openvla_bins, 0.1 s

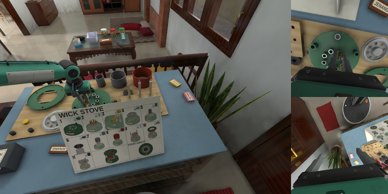R 426 -97 270, 0 68 73, -100 0 0, 110. L -335 21 729, 0 67 74, -98 14 -13, 19. Base. Head 0 47. Camera 675, 0 -68 -73

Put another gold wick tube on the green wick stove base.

128 128 128 128 128 128 255 128 123 123 128 128 128 45 128 128 128 128 128
